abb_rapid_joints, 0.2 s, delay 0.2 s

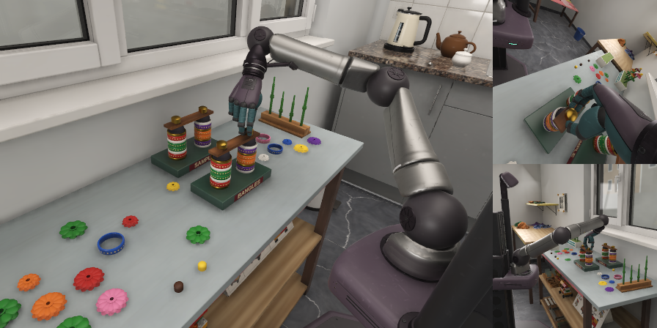R joints 28 62 88 63 -26 100 -88, 524 141 161, 1 0 -100, -66 75 0, 26, tips 15 27 124, 24 67 125, 6 68 125, -10 41 66, -21 39 60. Torso joints 467. Base. Camera -120 596 536, 69 -49 -53, -54 -84 8
MoveAbsJ [27.9,61.8,87.5,63.4,-26.1,100.3,-87.6], vmax, fine, tool0;
g_MoveTo 25.7;
Set_thumb [15.1,26.7,124.1];
Set_index [23.8,67.2,125.2];
Set_middle [5.8,67.6,125.1];
Set_ring [-10.1,40.6,66.0];
Set_little [-21.0,38.8,59.5];
Set_torso [467.0];
Set_base [0.0,0.0,0.0];

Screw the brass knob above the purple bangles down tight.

MoveAbsJ [35.3,58.3,87.3,71.8,-23.8,86.6,-73.6], vmax, fine, tool0;
g_MoveTo 6.3;
Set_thumb [17.1,44.5,118.9];
Set_index [22.6,59.3,123.1];
Set_middle [5.8,59.8,121.8];
Set_ring [-10.0,40.4,61.7];
Set_little [-20.4,40.4,55.3];
